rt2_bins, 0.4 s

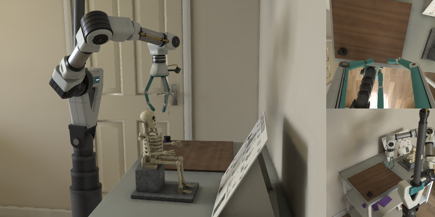R 434 -66 234, 0 -1 -100, -30 -95 1, 47, tips 0 -30 200, 26 15 200, -26 15 200. Camera 897 -1583 485, -28 95 -16, 96 28 -3

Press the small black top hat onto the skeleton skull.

0 117 195 94 128 128 130 186 128 128 128 128 128 128 128 128 128
